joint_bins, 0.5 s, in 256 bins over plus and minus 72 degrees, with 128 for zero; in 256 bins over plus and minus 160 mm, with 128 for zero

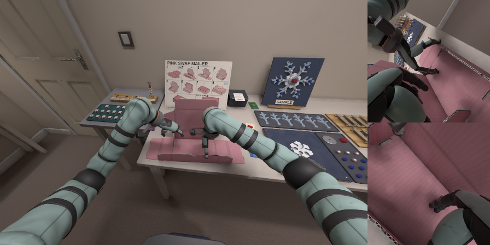R joints 66 28 -48 90 97 -125 103, 492 -51 38, -51 -2 -86, 86 3 -51, 81, tips 13 -6 103, 18 90 104, 4 91 103. L joints 48 27 -15 101 98 -109 -13, 526 101 97, 23 -1 -97, -4 100 -2, 51, tips 12 5 103, 12 -81 104, 5 -36 62. Torso joints 193. Base. Camera 175 9 535, 70 8 -70, 10 -99 -2

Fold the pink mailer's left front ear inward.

128 128 128 128 128 128 128 255 129 128 128 128 128 128 127 125 131 106 138 142 142 147 130 128 92 128 119 121 128 134 123 128 128 128 128 128 128 128
